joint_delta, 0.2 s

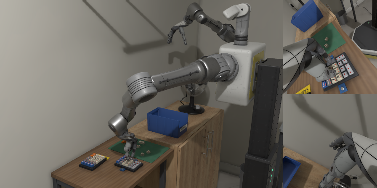R joints 76 77 -35 135 83 -101 76, 536 -254 1382, 0 0 -100, 100 -6 0, 104, tips 9 -10 133, 25 112 135, 7 113 135, -11 113 131. L joints 51 77 -89 107 110 -33 -69, 463 377 858, -1 10 -100, -5 99 10, 11, tips 15 -31 134, 17 -71 136, 7 -47 80, -11 -44 71. Torso joints 859. Base. Camera -365 1536 1647, 52 -80 -30, -83 -55 1

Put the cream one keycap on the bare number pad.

R499500500500499501500500t500500500i500500500m500500500r500500500 L518484467549415564630499t500500500i500500499m500500500r500500500 T501 B500500500
